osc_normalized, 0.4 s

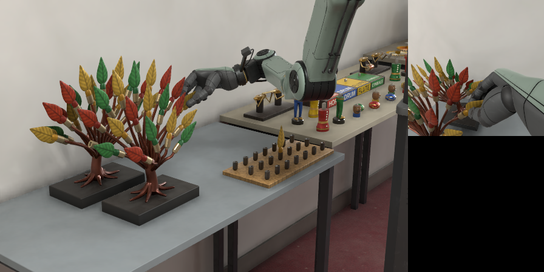R 598 -205 235, 21 83 -52, 98 -18 12, 1, tips 19 45 148, 30 66 150, 8 63 150, -13 52 67. Camera -335 1429 780, 45 -83 -33, -88 -47 -1

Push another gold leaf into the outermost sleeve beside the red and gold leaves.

[0.009, 0.050, -0.026, 0.000, 0.000, 0.000, 1.00, 0.000, 0.000, 0.000, 0.000, 0.000, 0.000, 0.000, 0.000, 0.000, 0.000, 0.000, 0.000]
